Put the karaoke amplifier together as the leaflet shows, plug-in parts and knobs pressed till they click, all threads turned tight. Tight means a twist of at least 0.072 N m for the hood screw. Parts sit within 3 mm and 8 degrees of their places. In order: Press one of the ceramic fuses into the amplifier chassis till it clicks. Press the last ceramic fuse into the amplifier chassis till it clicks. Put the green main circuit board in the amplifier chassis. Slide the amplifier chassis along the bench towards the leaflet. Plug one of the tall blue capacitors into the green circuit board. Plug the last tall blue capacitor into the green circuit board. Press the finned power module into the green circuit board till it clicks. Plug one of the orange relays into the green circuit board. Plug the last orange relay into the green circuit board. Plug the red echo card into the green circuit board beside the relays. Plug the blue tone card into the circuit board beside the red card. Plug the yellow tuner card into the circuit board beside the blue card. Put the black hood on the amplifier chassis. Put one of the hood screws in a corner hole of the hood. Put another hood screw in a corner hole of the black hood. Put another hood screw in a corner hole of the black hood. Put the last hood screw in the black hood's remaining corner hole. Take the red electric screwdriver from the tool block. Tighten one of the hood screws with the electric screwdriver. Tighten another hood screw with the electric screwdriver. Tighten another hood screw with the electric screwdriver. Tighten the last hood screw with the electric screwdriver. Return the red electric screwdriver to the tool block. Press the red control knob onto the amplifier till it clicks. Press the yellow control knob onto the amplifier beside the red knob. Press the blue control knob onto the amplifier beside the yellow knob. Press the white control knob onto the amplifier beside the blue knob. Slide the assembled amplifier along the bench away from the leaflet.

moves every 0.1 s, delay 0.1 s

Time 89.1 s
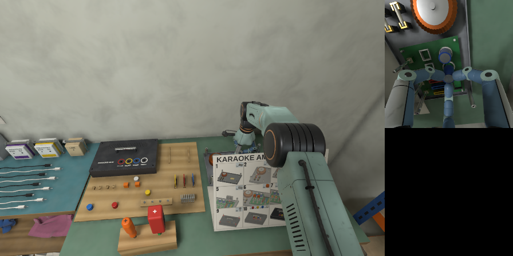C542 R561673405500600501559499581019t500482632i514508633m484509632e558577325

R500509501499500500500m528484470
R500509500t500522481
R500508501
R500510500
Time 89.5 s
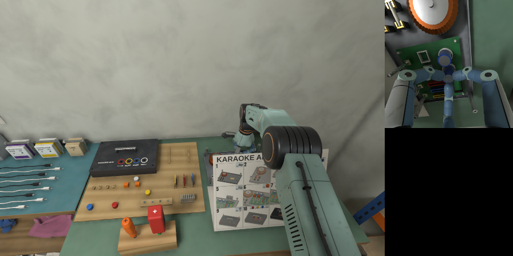C541 R561676406500600500559500581019t500483632i514508633m484509632e558580326

R500513500
R500515500
Rt500522482i472483470m528484471
hold
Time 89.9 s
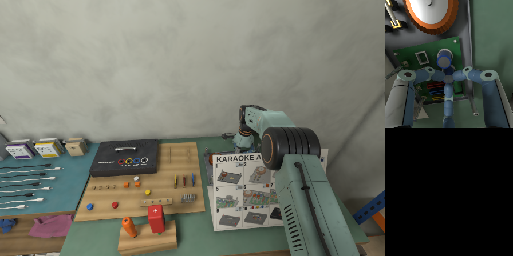C541 R561677406500600501559499581019t500483632i514508632m484509632e558581327

hold
R500508500t500512492i483490487m517490488
R500504500t500501500i499500500m501500500
R500501500t500498500i501501500m499501500
R500499500t500496500i504502500m497502500
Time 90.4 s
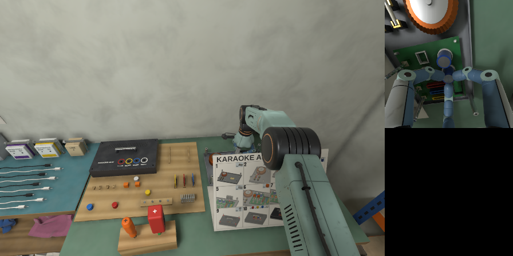C542 R561677406500600500559500581019t500482632i514508632m484509632e558581326

R500498500t500494500i506504500m495503500
Rm496502500
Ri503502500
Rt500500501m499500501
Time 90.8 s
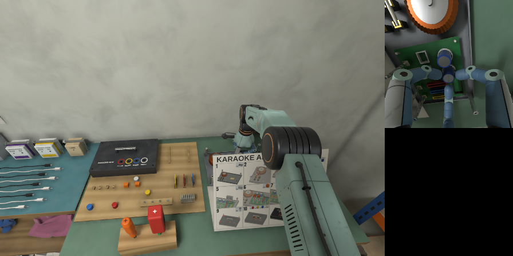C542 R561677406500600500559500581031t500476632i520512632m480512632e558580325

R500499500
R500492500
R500484500
R500482500
R500485500
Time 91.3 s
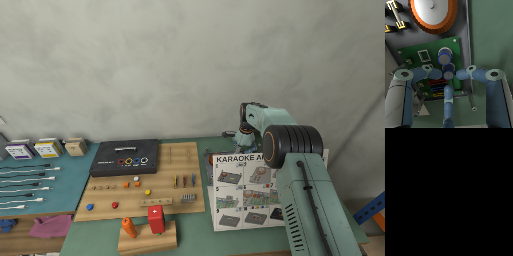C542 R561672406500600500559500581031t500477633i520512632m479511633e558577325

R500492500
R500497500
hold
hold
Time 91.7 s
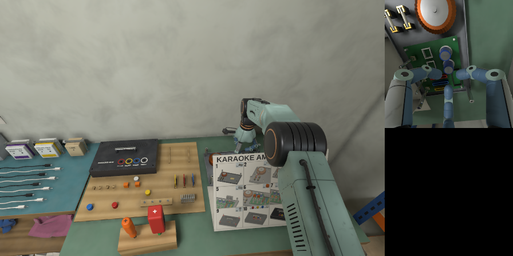C542 R561669406500600500559500581031t500477633i520512632m479511633e558576324

Rt500497502i502501503m498501502
Rt500485510i513507511m488508510
Rt500464516i531518516m470518516
Rt500451511i543525511m457525511
Ri538522503m462522503
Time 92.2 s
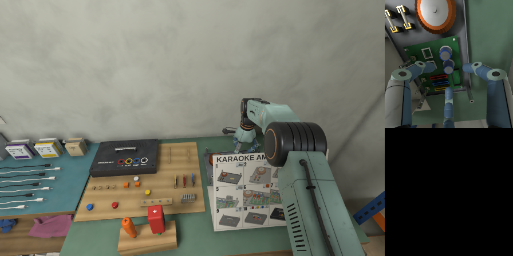C542 R561669406500600500559500581097t500442649i549528649m452528649e558576324

Rt500476498
hold
hold
Rt500498499
R498498500500499500500t500512500i490494500m510494500
